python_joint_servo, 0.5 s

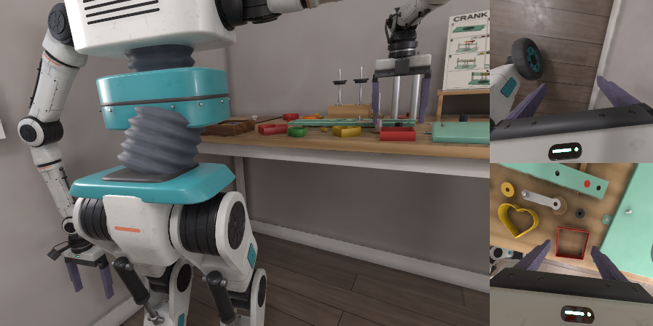R joints 109 95 -114 100 -93 86 13, 343 -547 875, 0 0 -100, -13 -99 0, 103. L joints -6 40 -78 49 12 -9 69, 41 401 361, 0 0 -100, 0 100 0, 128. Torso joints 344. Base. Camera -530 -382 988, 91 32 -26, 31 -95 -7
right.servo_j([1.904, 1.661, -1.986, 1.737, -1.618, 1.494, 0.219])
right.gripper.move(0.103)
left.servo_j([-0.108, 0.693, -1.353, 0.851, 0.208, -0.155, 1.200])
left.gripper.move(0.128)
torso.move(0.344)
base.move(0.000, 0.000, 0.000)

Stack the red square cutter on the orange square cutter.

right.servo_j([1.852, 1.648, -2.024, 1.724, -1.624, 1.403, 0.219])
